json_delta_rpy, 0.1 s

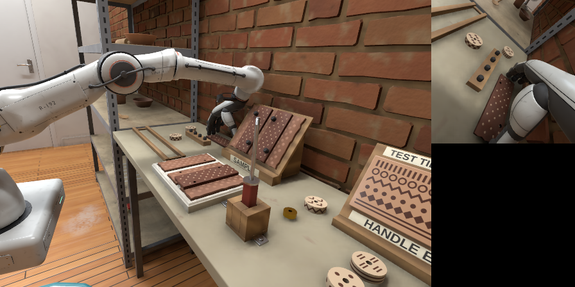R 764 225 11, 8 1 -100, -17 99 -1, 136, tips 21 -32 166, 30 165 167, 6 165 167, -17 166 162, -40 162 135. Base. Camera 362 -615 324, 38 86 -34, 92 -39 5

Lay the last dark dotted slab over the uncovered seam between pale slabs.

{"arm": {"position": {"x": 0.0, "y": 0.0, "z": -2.3}}}
